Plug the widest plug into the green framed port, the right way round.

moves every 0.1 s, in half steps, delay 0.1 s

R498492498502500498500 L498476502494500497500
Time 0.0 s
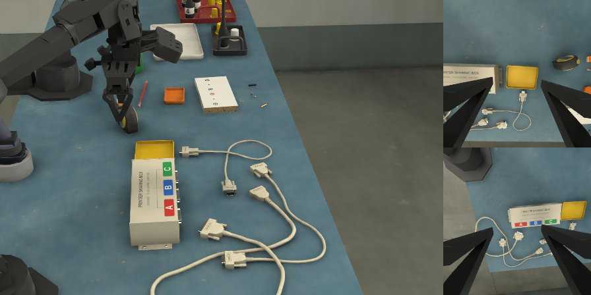C531 R457642512499600499489500599066 L447666583499600501489499599066

R506502501502490498500
R518518503502474502500
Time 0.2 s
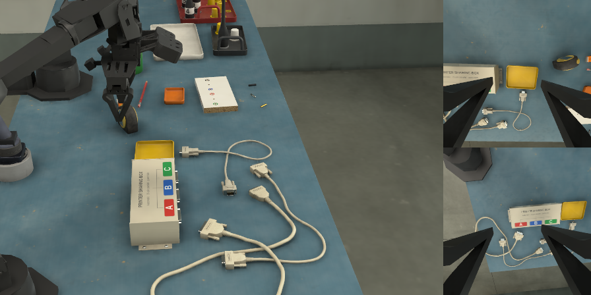C531 R457642512499600499489500599066 L447666583499600501489499599066

R539544510501444504500
R558570515503414507500 L497470504
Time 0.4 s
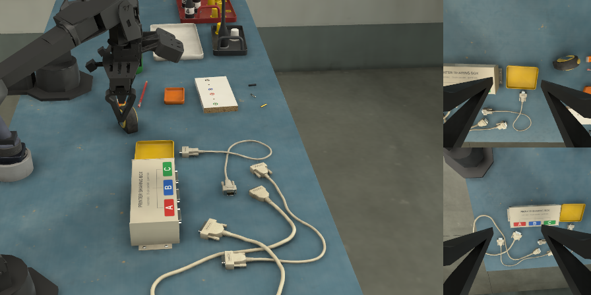C531 R459643512499600500481500598066 L447667583499600502489498599066

R574588518505392505500
R582596520507380505500
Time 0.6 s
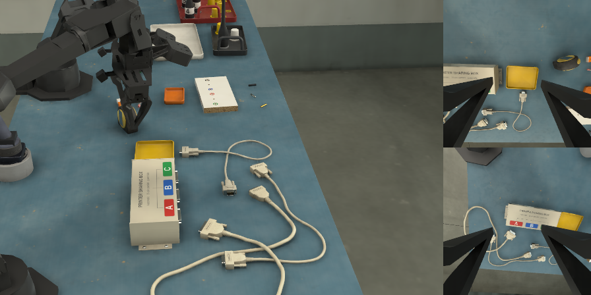C531 R463648513497600500458499591066 L447667583499600502489498599066

R584600518507376505500
R582604518509374506500
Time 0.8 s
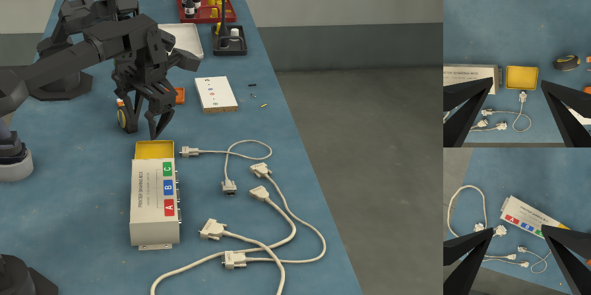C531 R469655515496600501430497571066 L447667583499600502489498599066

R582602518512376502500
R584598518514376501500
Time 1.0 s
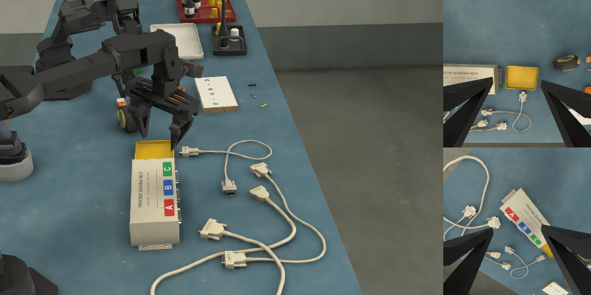C531 R475663516494600501409494542066 L447667583499600502489498599066

R584596520515376499500
R579598521515374499500
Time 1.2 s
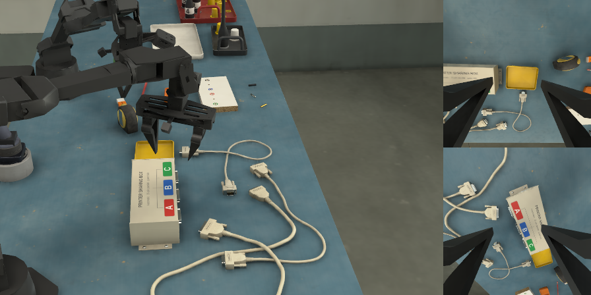C531 R482671518493600502401493508066 L447667583499600502489498599066

R575600523516374499500
R572602520518376499500
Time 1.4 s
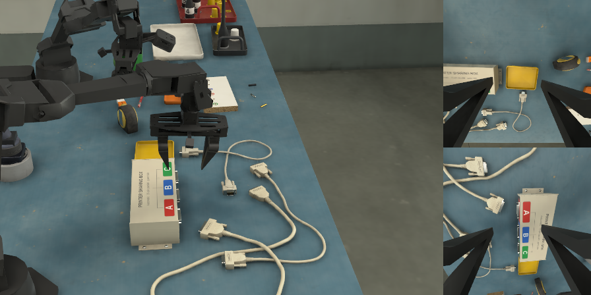C531 R487679519491600503404492472066 L447667583499600502489498599066

R564602516518380499500
R554598515519388498500
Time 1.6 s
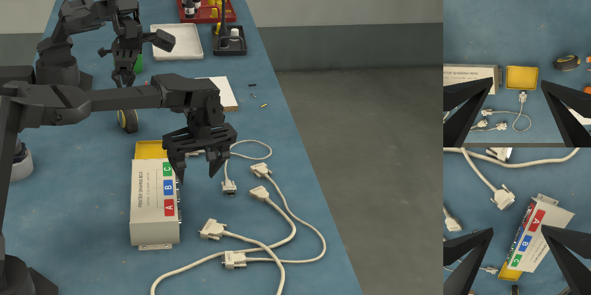C531 R492688520489599504420494440066 L447667583499600502489498599066

R539586511516406499500
R519570506512430500500
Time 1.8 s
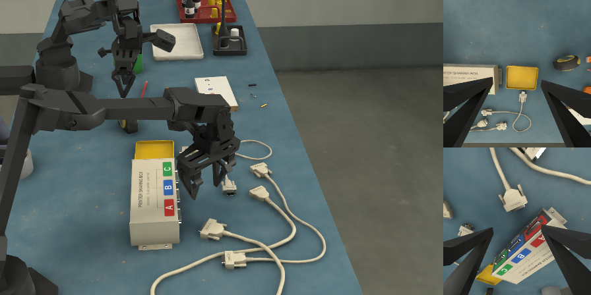C531 R496696521487599505442497418066 L447667583499600502489498599066

R508546502508456502500
R502524500
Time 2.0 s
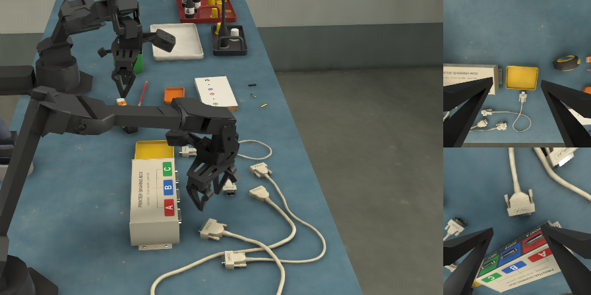C531 R497702521486599505459499409066 L447667583499600502489498599066

hold
hold
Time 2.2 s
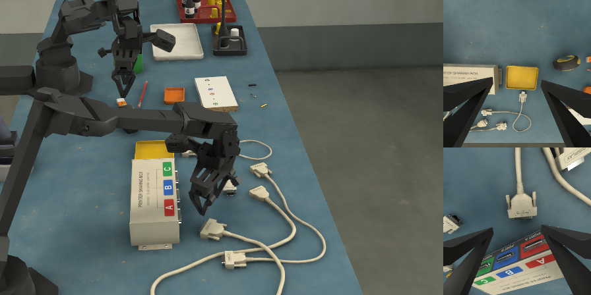C531 R497704521485599505465499406066 L447667583499600502489498599066

R500502498
R502520490500496498500
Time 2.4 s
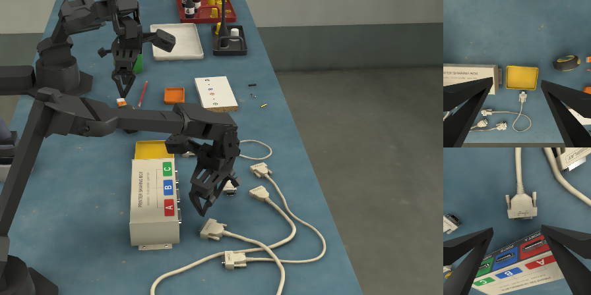C531 R497704521485599505465499406066 L447667583499600502489498599066

R503542482499494496500
R503562482497492495500
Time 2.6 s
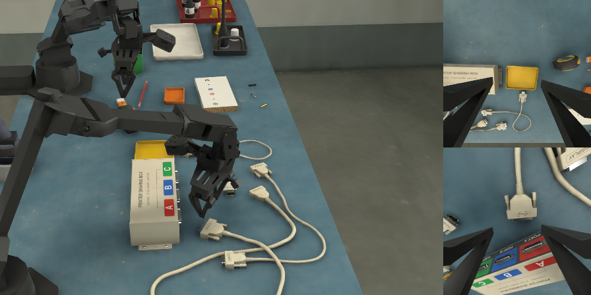C531 R497705521485599505466499406066 L447667583499600502489498599066

R503570484497492495500
R502560492
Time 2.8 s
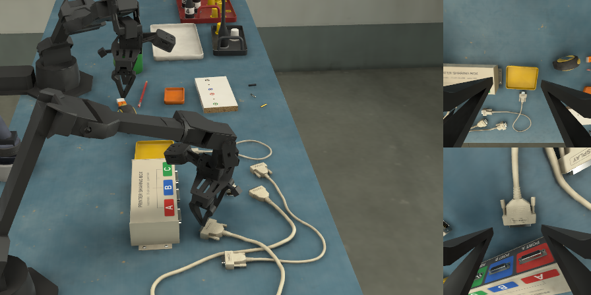C531 R497710519486599503468499405066 L447667583499600502489498599066

R503544494498496498477
R502524498
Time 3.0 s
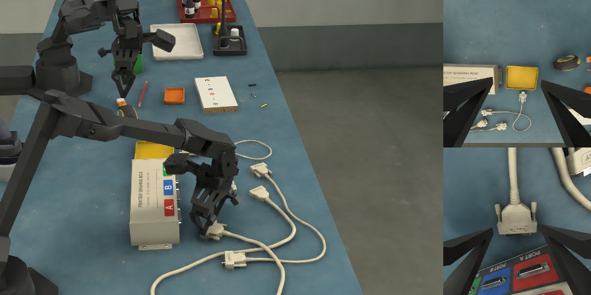C531 R497716519486599503470498405066 L447667583499600502489498599066

hold
R502504500
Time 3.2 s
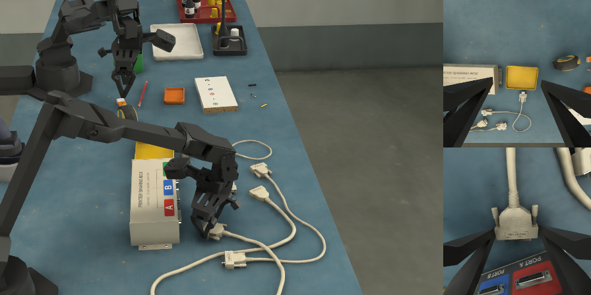C531 R497717518487599502470498405054 L447667583499600502489498599066

R502502500
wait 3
R507460505503500493500
R512418510506498489500
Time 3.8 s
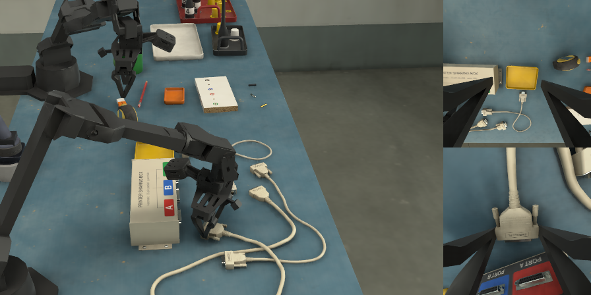C531 R497718518487599502470498405054 L447667583499600502489498599066

R510380524507490487500
R510350543507478487500
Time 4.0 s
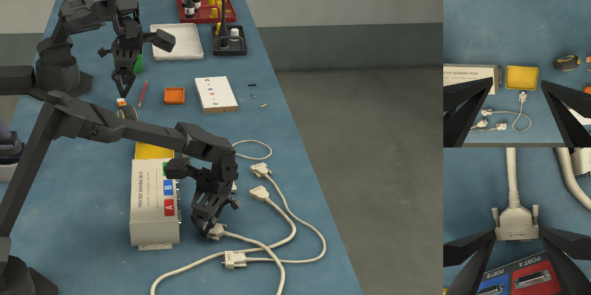C531 R497716518486599502470497405054 L447667583499600502489498599066

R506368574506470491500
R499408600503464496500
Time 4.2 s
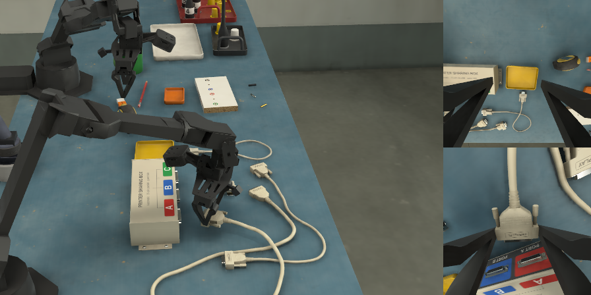C531 R497708521487599501475498403054 L447667583499600502489498599066

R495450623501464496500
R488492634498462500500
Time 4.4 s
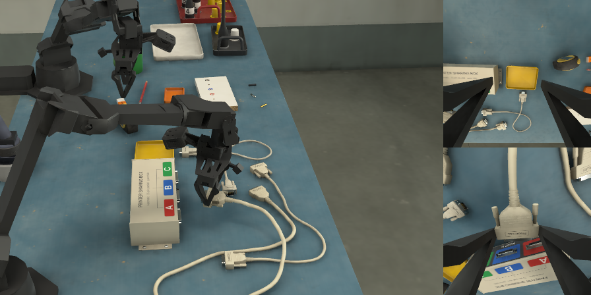C531 R498701528488599501484499401054 L447667583499600502489498599066

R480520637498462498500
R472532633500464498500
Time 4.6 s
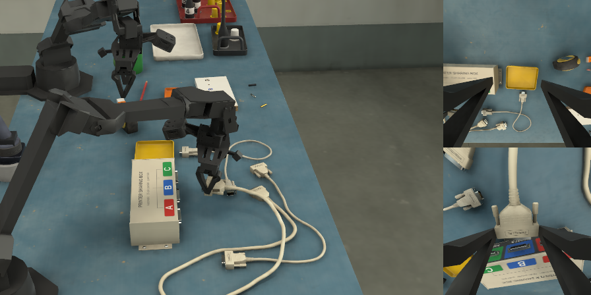C531 R497701538487599499493498400054 L447667583499600502489498599066

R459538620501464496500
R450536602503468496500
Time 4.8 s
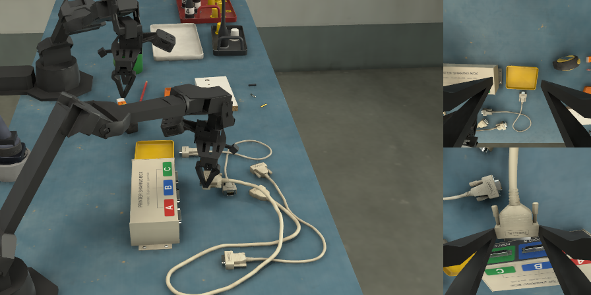C531 R495705548488599497502497400054 L447667583499600502489498599066

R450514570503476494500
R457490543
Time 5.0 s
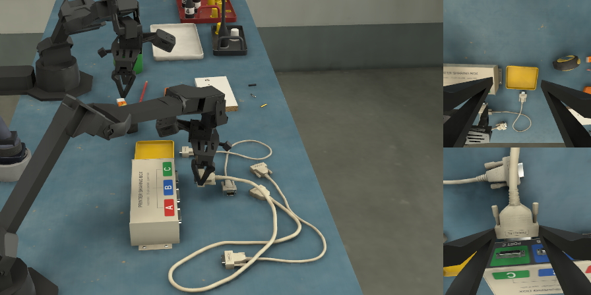C531 R490709555488599495511497401054 L447667583499600502489498599066

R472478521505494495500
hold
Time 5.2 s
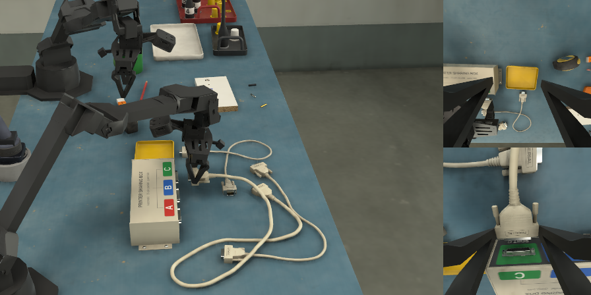C531 R487711558488599495514496401054 L447667583499600502489498599066

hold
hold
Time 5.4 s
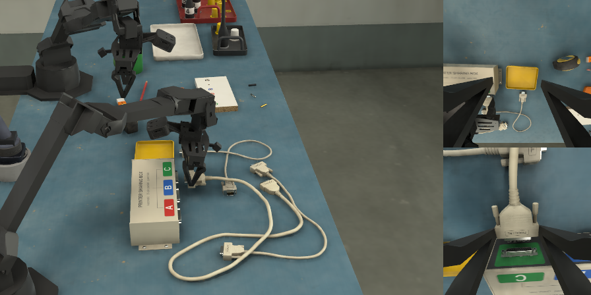C531 R485712557487599494514496401054 L447667583499600502489498599066

hold
R500442512512498492500
R498434512516498491500
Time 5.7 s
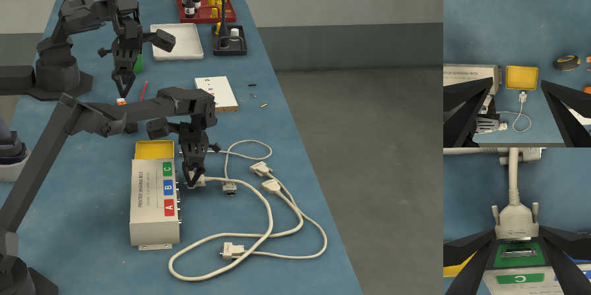C531 R485712557487599494514495401054 L447667583499600502489498599066

R494430511
R494432511
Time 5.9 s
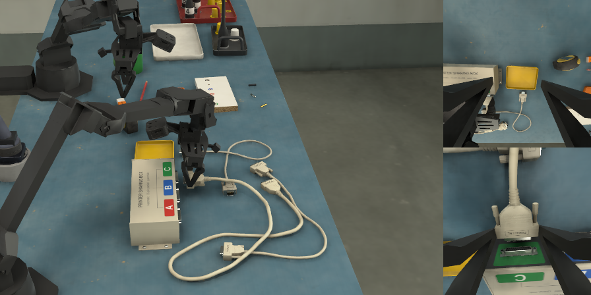C531 R485712557487599495514496401054 L447667583499600502489498599066

R492438511512500492500
R492444509
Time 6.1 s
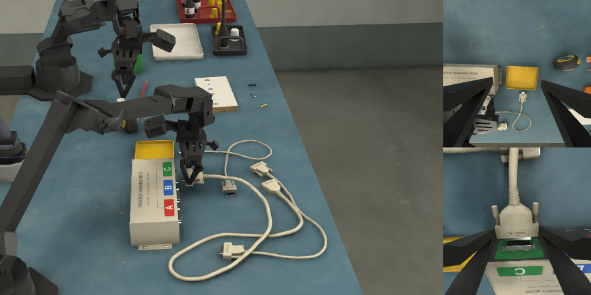C531 R484710557488599496514498401054 L447667583499600502489498599066

hold
hold
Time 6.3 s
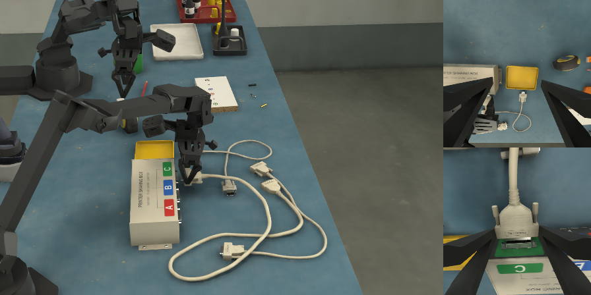C531 R483710557488599496513498401054 L447667583499600502489498599066

hold
hold
R502448511510498490500
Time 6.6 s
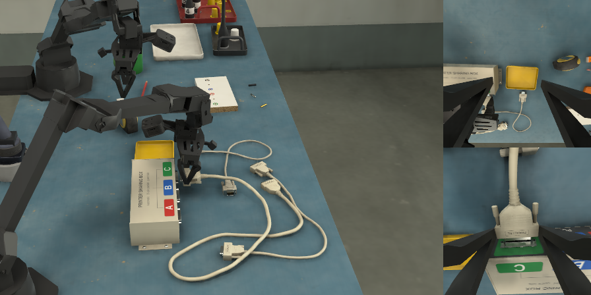C531 R483710557487599496513498401054 L447667583499600502489498599066

R500446510510496490500
R498446510
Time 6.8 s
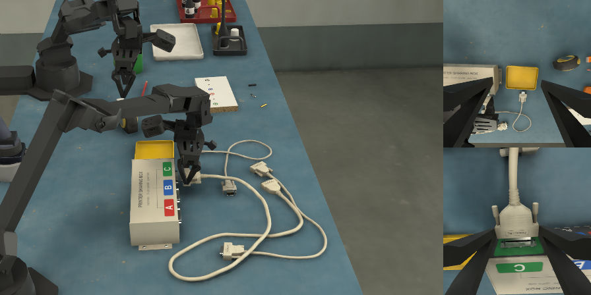C531 R483710557488599496513498401054 L447667583499600502489498599066

R496448509
R487450514509496494500
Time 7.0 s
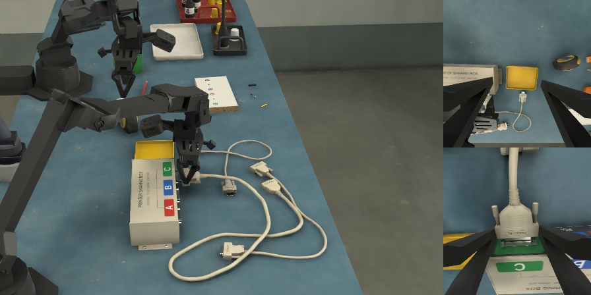C531 R482710557488599496514498401054 L447667583499600502489498599066

R478452518509496496500
R476452520
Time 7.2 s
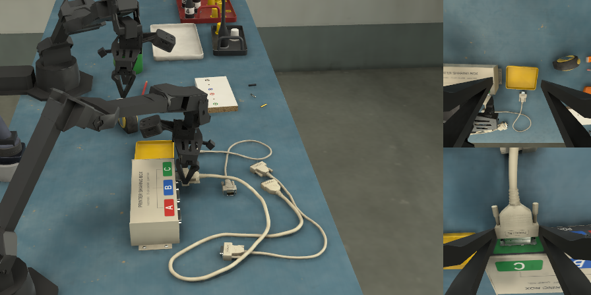C531 R482710557488599496514498401054 L447667583499600502489498599066

hold
hold
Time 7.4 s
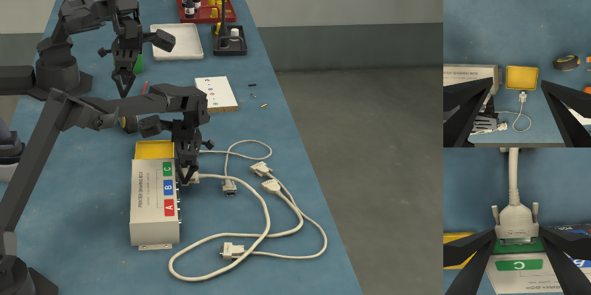C531 R482710557489599496514498401054 L447667583499600502489498599066

R458460529508498502500
R443466534505502507500
R438468535
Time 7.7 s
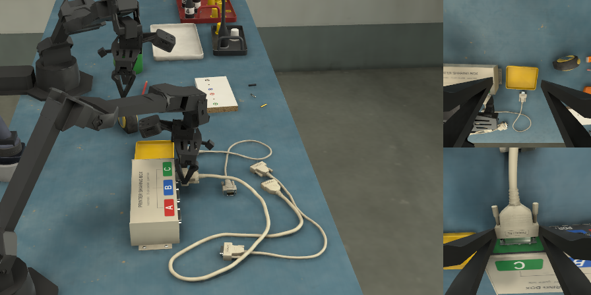C531 R482710557489599496513497401054 L447667583499600502489498599066

R436468537507496507500
R436468537509480508500
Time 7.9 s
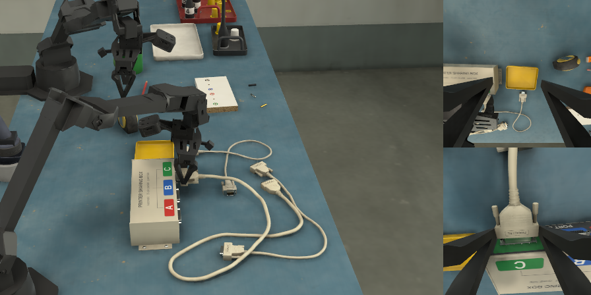C531 R481710557489599496510497401054 L447667583499600502489498599066

R436468537511468508500
R436468537511466508500
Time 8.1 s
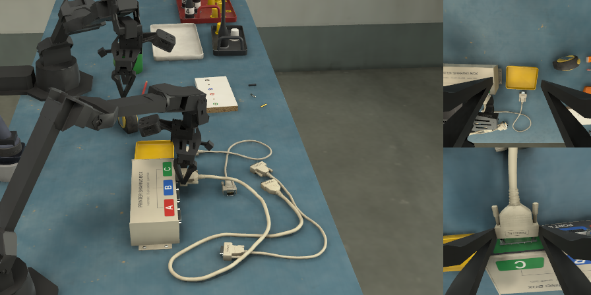C531 R481710557489599496510497401054 L447667583499600502489498599066

R438468537509476508500
R438468537507492507500
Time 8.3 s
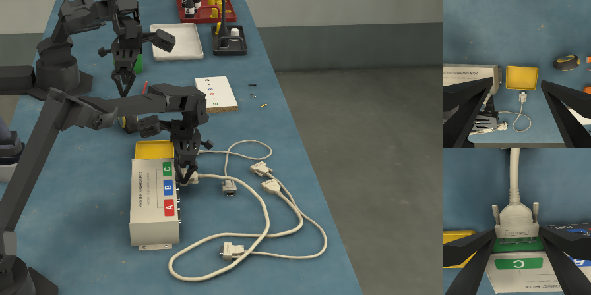C531 R481710557488599496516498401054 L447667583499600502489498599066

R438468537505506507500
hold
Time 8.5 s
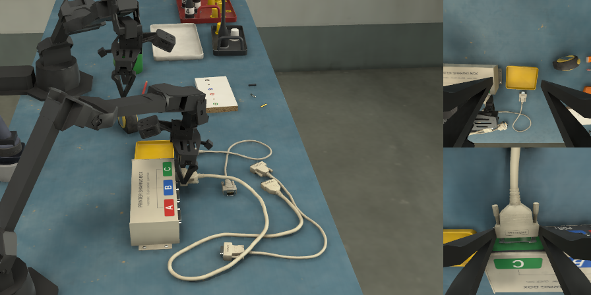C531 R481710557488599496517498402054 L447667583499600502489498599066

R436468537505502507500
R427470541506490509500
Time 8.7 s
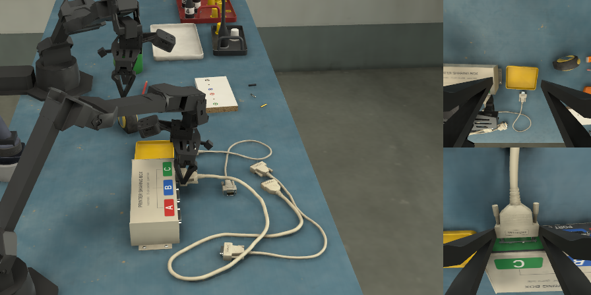C531 R481710557488599496513497401054 L447667583499600502489498599066

R416472545508482512500
R407472547
